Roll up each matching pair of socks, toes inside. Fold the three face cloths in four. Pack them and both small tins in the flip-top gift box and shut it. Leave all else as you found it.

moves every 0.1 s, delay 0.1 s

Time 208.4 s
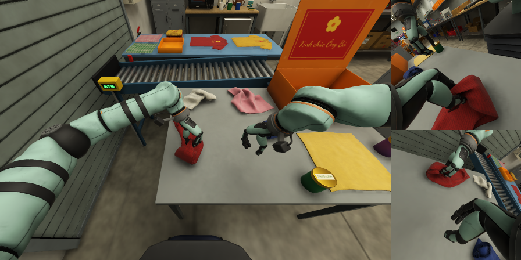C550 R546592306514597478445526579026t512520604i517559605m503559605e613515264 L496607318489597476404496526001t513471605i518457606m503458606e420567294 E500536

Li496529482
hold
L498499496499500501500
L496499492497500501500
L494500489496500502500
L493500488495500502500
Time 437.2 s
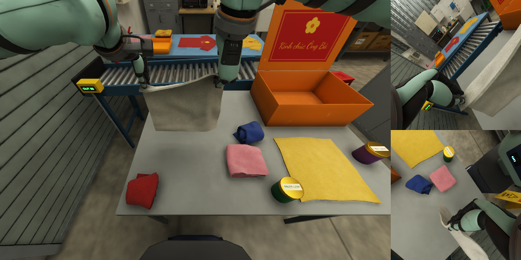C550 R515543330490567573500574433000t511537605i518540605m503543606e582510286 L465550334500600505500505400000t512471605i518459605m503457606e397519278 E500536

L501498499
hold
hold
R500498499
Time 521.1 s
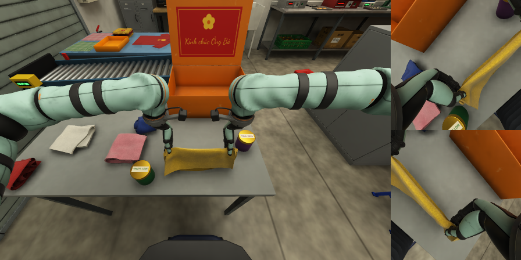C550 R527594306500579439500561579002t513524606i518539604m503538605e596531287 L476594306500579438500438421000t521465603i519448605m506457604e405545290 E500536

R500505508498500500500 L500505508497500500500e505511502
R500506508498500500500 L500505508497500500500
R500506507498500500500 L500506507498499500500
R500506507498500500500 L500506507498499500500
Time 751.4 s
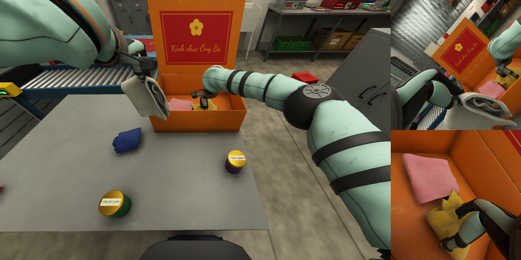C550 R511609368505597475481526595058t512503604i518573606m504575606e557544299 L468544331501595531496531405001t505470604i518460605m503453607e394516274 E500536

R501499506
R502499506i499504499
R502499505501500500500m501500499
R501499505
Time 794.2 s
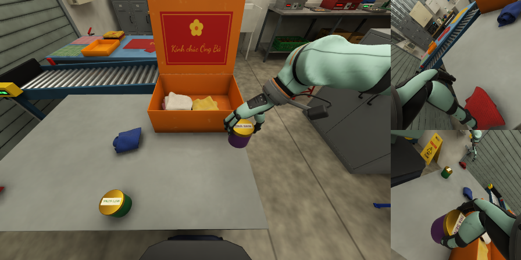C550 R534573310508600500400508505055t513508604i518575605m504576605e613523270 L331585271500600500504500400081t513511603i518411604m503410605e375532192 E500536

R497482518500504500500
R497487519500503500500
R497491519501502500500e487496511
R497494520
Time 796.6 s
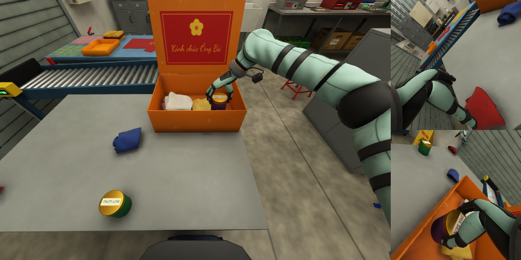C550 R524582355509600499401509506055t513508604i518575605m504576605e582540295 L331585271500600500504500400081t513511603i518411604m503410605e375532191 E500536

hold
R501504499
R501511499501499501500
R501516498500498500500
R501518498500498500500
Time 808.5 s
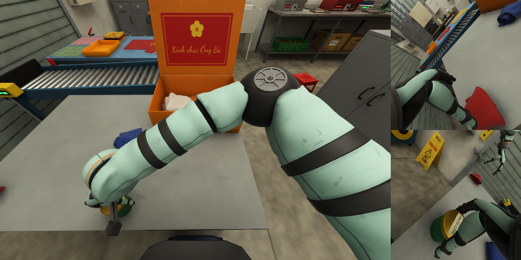C550 R443605269508600500400508500081t513490603i518588605m503588606e527532292 L331585271500600500504500400081t513511603i518411604m503410605e376532192 E500536

hold
R502499499
hold
Rt500506501i500496501m500498500
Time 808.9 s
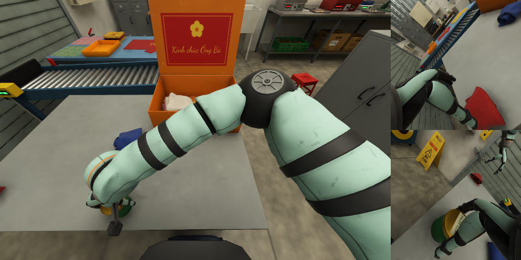C550 R443606269509600500400509500081t513490603i518588605m503588606e527533292 L331585271500600500504500400081t513511603i518411604m503410605e376532192 E500536

Rt500512501i500490501m500492500
Rt500514501i500487501m500489500
Rt500510500i500489500m500489500
Rt500504500i500498500m500495500
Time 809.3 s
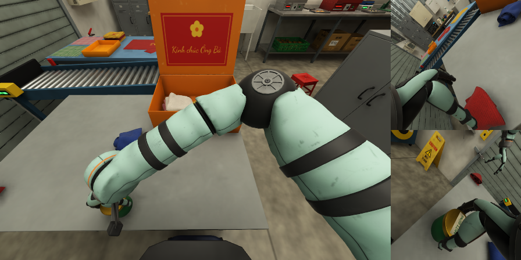C550 R443606269509600500400509500063t513503605i518576606m503579606e527533292 L331585271500600500504500400081t513511603i518411604m503410605e376532192 E500536

Rt500499500i500505500m500495500
Rt500508500i500496500m500498500
Rt501525497i500484499m500493499
Rt502540491i499474497m500488498
Rt503540489i499474496m500486497
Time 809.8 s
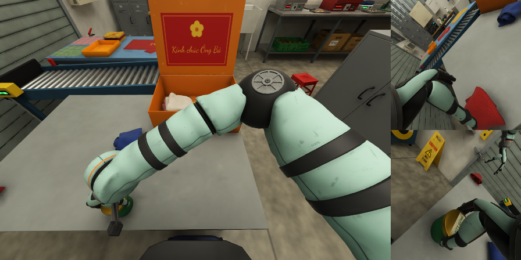C550 R443606269509600500400509500056t513507605i518574606m503575606e527533292 L331585271500600500504500400081t513511603i518411604m503410605e375532192 E500536

Rt502533493i499478498m500488498
Rt502526496i499483499m501491499
Rt501518498i500488500m501494500
Rt501512499i500492500m501496500
Rt500508500i500494500m500497500
Rt500505500i499496500m500498500
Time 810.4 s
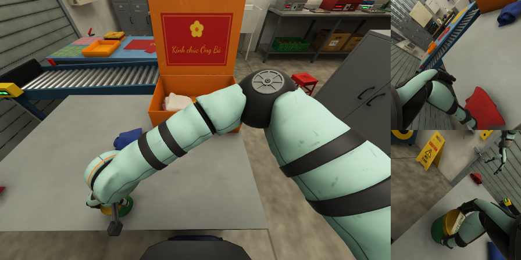C550 R443606269508600500400508500056t513508605i518575606m504576606e527533292 L331585271500600500504500400081t513511603i518411604m503410605e375532192 E500536

Rt500508500i499494500m500496500
Rt501516499i499490500m500494499
Rt502525496i499484499m500491498
Rt502525496m500490499
Ri500483499m501489499
Rt501521497i500485499m501490499
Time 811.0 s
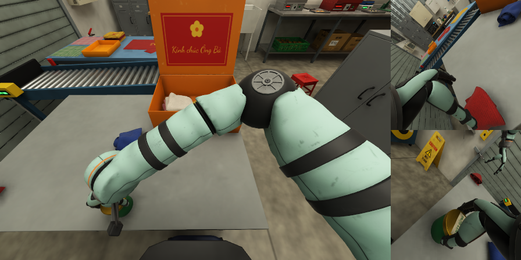C550 R443606269508600500400508500055t513508605i517575606m503576605e527533292 L331585271500600500504500400081t513511603i518411604m503410605e376532192 E500536

Rt501518497i500487499m501491499
Rt500516499i499489500m500493500
Rt500513499i499491500m500495500
R501497499t500509500i499494500m500496500
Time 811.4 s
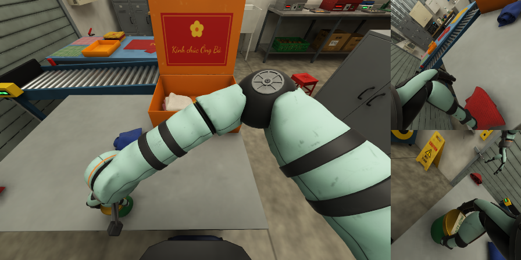C550 R443606269508600500400508500055t513507604i518574605m503575605e527533292 L331585271500600500504500400081t513511603i518411604m503410605e376532192 E500536

R501490500t500508500i499494500
R501482500t500510499m500495499
R502476500t501515499i500491500m500494499
R503472501t501518498i500489500m501493499
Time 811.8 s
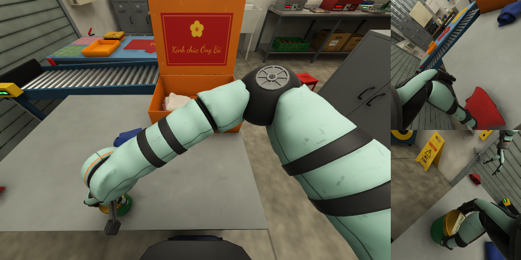C550 R443603269509600500400509500056t513506605i517574605m503575605e528531292 L331585271500600500504500400081t513511603i518411604m503410605e376532192 E500536

R503472502
R503473502t501516499i499490500
R505476505t501514499i499491500m500494500
R507478508t501513499
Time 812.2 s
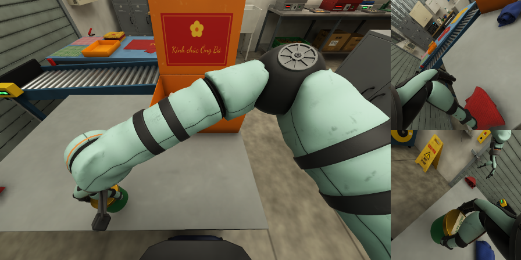C550 R444591271508600500400508500055t513507604i518574605m504575605e531524291 L331585271500600500504500400081t513511603i518411604m503410605e376532192 E500536

R510478512t500512499i499492500
R512478516m500495499
R515479520
R517479523500501500500
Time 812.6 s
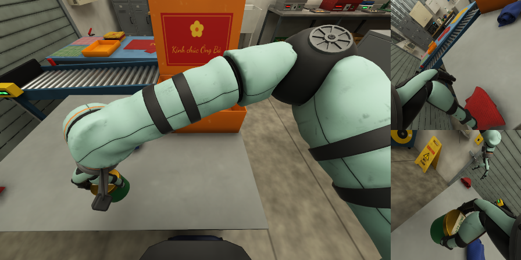C550 R447582276508600500400508500056t513507604i517574605m503575605e537521292 L331585271500600500504500400081t513511603i518411604m503410605e376532192 E500536

R519480526
R520480527
R521482528500501499500
R521483530
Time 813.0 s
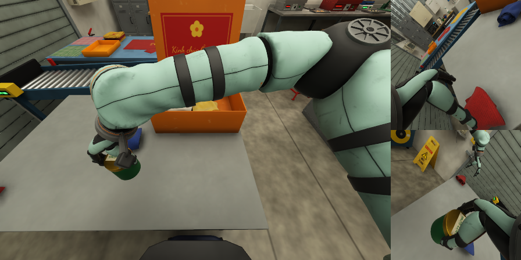C550 R455574288508600500400508500056t513507604i517574605m503575605e547520294 L331585271500600500504500400081t513511603i518411604m503410605e375532192 E500536

R521486530500501500500
R520488530
R519490529500501500500e512501501
R518493527e512503501
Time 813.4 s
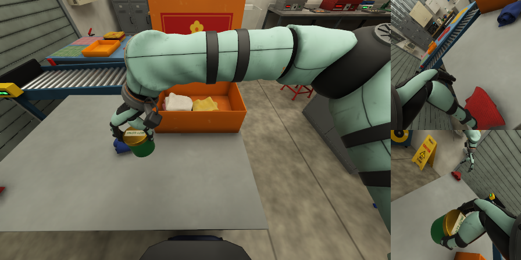C550 R463569299508600499400508502056t513507604i517574605m503575605e556522296 L331585271500600500504500400081t513511603i518411604m503410605e375532192 E500536

R518495527501501500500
R518496528501502500500
R519497530t500511500i500493500m501495500
R519497532500501500500
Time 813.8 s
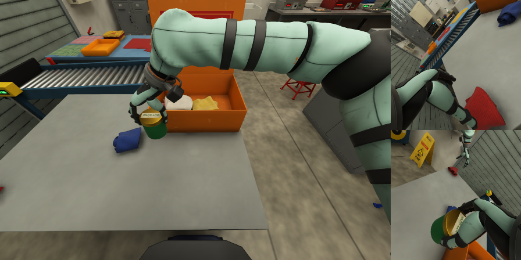C550 R471566314508600500400508504056t513507604i517574605m503575605e562523296 L331585271500600500504500400081t513511603i518411604m503410605e376532191 E500536

R519497533500502500500
R519497534t500514499i500491500m500494500
R519497533501502500500t501517499i500489500
R518498532t501518498m500493499
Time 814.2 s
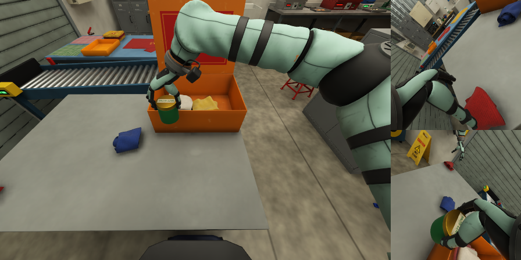C550 R478565327508600499401508506056t513507605i518574605m504575605e564527297 L331585271500600500504500400081t513511603i518411604m503410605e375532191 E500536

R517497530501502500500
R516497529t501517498
R514498525500502499500
R512498521t501514499i499490500
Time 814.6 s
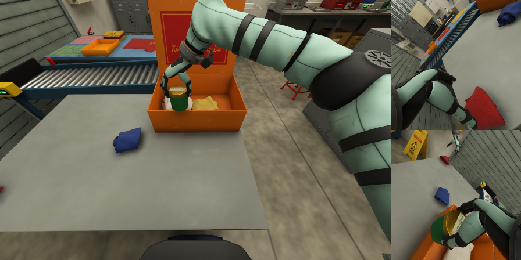C550 R487565343508600499401508508055t513507604i518574606m503575605e562530298 L331585271500600500504500400081t513511603i518411604m503410605e375532191 E500536

R509498516501501500500t501513499i499491500m501494499
R506499512t501512499i499492500
R505501508
R503506505m500495500
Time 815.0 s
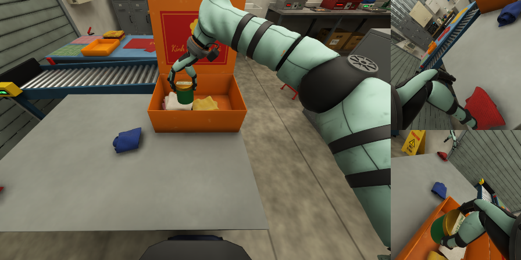C550 R490565351509600499401509510055t513507604i518574606m504575605e557531298 L331585271500600500504500400081t513511603i518411604m503410605e375532191 E500536

R502512504501499500500t500512500e494506501
R502517503501498500500e495508501
R503521502500498500500
R503523501500498500500t501515499i499490500m500494500
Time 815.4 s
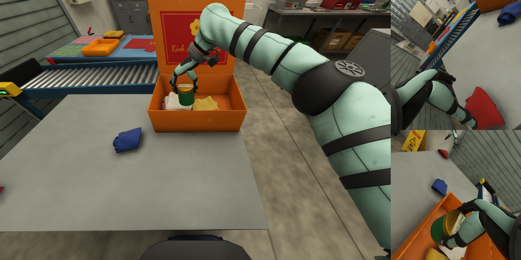C550 R491569354509600499401509509056t513507605i518574606m503575605e556534298 L331585271500600500504500400081t513511603i518411604m503410605e375532191 E500536

R502523501501498500500t501519498i499488500m500492499
R501521500501498500500t501520497i499487499
R501520499500498500500m501492499
R501519498500498500500t501519498
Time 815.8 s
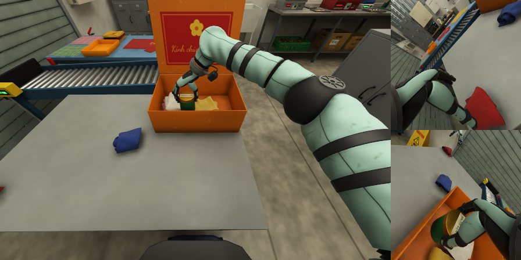C550 R492582355509600500401509505055t513507605i517574606m503575605e556541299 L331585271500600500504500400081t513511603i518411604m503410605e375532191 E500536

R501519498t500516499i500490500m501493499
R501519498500498500500t500513499i500492500m501495499
R501519498t500511499i500494500m500496499
R501518499501499500500t500510499
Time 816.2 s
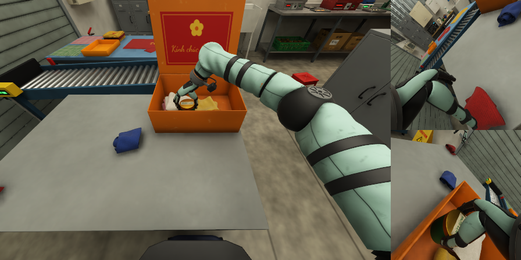C550 R492590355509600500400509503055t513507604i518574605m503575605e555546299 L331585271500600500504500400081t513511603i518411604m503410605e375532191 E500536

R501517499501499500500t500509500i499494500
R501514498500498500500
R501511498m501496500
R501508498t501512499i500493500m501495500
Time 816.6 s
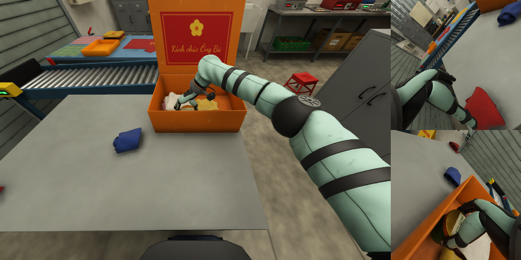C550 R492599355509600500400509501056t513506604i518574605m503575605e554551299 L331585271500600500504500400081t513511603i518411604m503410605e375532191 E500536

Rt501514499i500491500m501494500
Rt501515499
hold
Rt500513499
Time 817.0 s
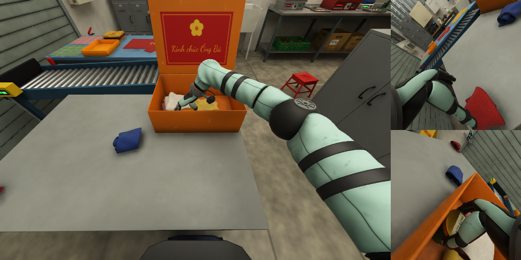C550 R492602355509600500400509500056t513507604i518574605m504575605e554553299 L331585271500600500504500400081t513511603i518411604m503410605e375532191 E500536

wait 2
R501499499t501512499i499492500m500495499
R501500499i499493500
R501500498t501511499
R501501498m500495500
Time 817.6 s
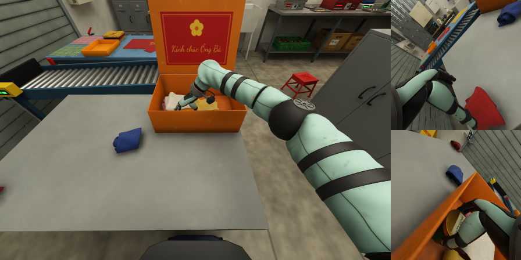C550 R491603355509600500400509500056t513507604i518574605m504575605e554553299 L331585271500600500504500400081t513511603i518411604m503410605e375532191 E500536

R502501498t500511500
R501501498t500510500e498499500
R501501498i500494500
R501501499i500493500
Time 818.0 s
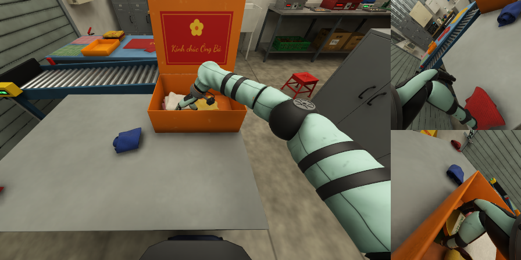C550 R491604355509600500400509500056t513506604i517574605m503575605e554553299 L331585271500600500504500400081t513511603i518411604m503410605e375532191 E500536

R501501499t500513499i500492500
hold
R502500498
Rt500512499
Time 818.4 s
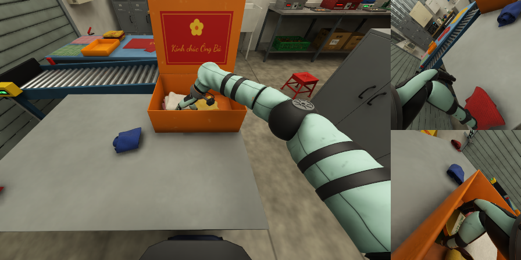C550 R491605355509600500400509500056t513507604i518574605m503575605e554553299 L331585271500600500504500400081t513511603i518411604m503410605e375532191 E500536

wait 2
Rt500506500i500497500m500498500
Rt500500501i500501500m500500501
Rt500499500m500501500
Rt500499500i500502500m500502500
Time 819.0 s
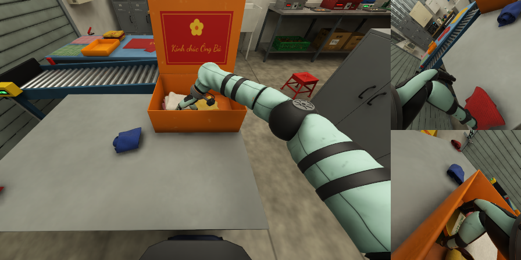C550 R492605355509600500400509500057t513506604i518575605m503576605e554553299 L331585271500600500504500400081t513511603i518411604m503410605e375532191 E500536

Rt500499500i500502500m500502500
Rt500498500i500503500m500503500
Rt500491500i500508500m500508500
Rt500489500i500510500m500510500
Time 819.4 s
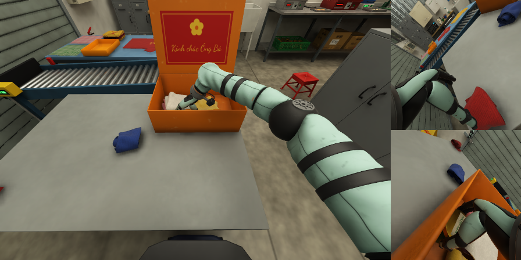C550 R492605355509600500400509500064t513503605i518578605m503579606e554553299 L331585271500600500504500400081t513511603i518411604m503410605e375532191 E500536

Ri500506500m500506500
hold
hold
hold
hold
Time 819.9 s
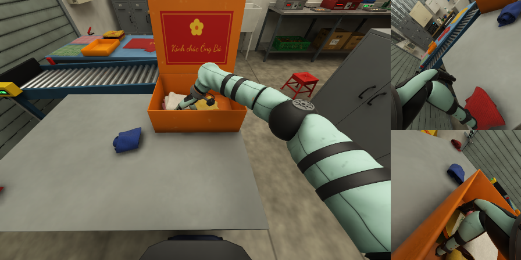C550 R492605355509600500400509500081t513493604i518586605m503587606e554553299 L331585271500600500504500400081t513511603i518411604m503410605e375532191 E500536

R501498498
hold
hold
hold
R501497498
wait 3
R501498499
hold
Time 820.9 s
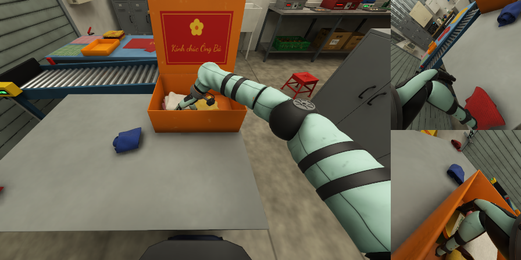C550 R492605355509600500400509500081t513492604i518586605m503587606e554553299 L331585271500600500504500400081t513511603i518411604m503410605e375532191 E500536

hold
R501491498
R501483498 L500499499
R501478498500501501500 L500499498
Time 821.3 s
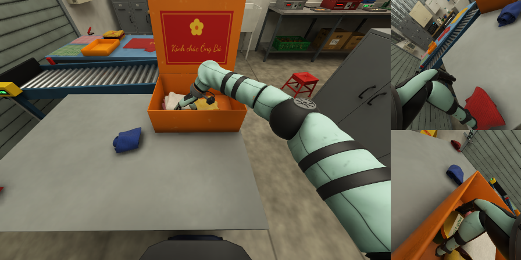C550 R492602355509600500400509500081t513492604i518586605m503587606e554552299 L331585271500600500504500400081t513511603i518411604m503410605e375532191 E500536

R501475498500502501500 L500499498
R501473498500502500500 L500499498
R502473499500502500500 L499500498
R504472499500502500500 L498500498
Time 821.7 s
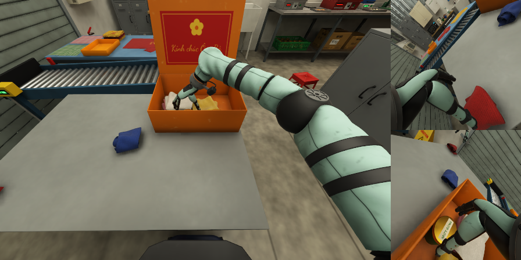C550 R491593355509600500400509502081t513492604i518586605m503587606e556547299 L330585270500600500504500400081t513511603i518411604m503410605e375532191 E500536

R506470499500503500500 L498501498
R509468499500504501500e505481500 L497502497500499500500
R513467500500504501500 L496503496
R517469500500504500500 L496503496
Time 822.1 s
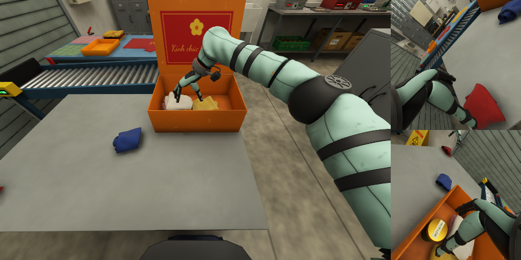C550 R494579355508600500401508508081t513492604i518586605m503587606e558540299 L329587270500600500505500400081t513511603i518411604m503410605e375533192 E500536

R519472500500505501500 L496503497500499501500
R520477501500505501500 L497503497
R522483501500506501500 L499503498
R525489501500507501500 L500503499
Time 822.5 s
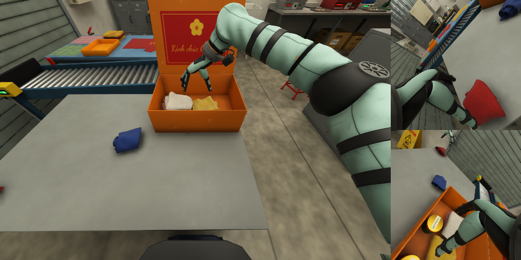C550 R502568356507600499401507515081t513492604i518586605m503587606e565534298 L327589269500600500506500400081t513511603i518411604m503410605e375533192 E500536

R529493501500508501500 L501503499
R534495502500509501500 L501502499
R540495502500510501500e529496492 L501502499
R546496503500511501500e532495488 L501503499
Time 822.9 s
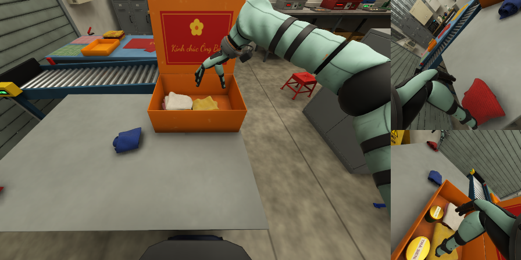C550 R516566357505600499404505528081t513492604i518586605m503587606e577532296 L326591269500600500506500400081t513511603i518411604m503410605e374534192 E500536

R549496504501513501500 L501503498
R551496504501513501500 L501502499
R553497504500513501500 L501502499
R554497504500514501500 L501502499
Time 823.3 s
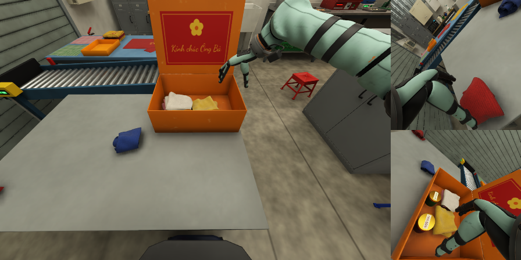C550 R537565360503600499411503546081t513492604i518586605m503587606e592531290 L326593269500600500506500400081t513511603i518411604m503410605e374535193 E500536

R553497504500514501500 L500503499
R551496504501513501500 L500502499
R547497503501512501500e516497488 L501501499
R543498503501511501500 L501501499
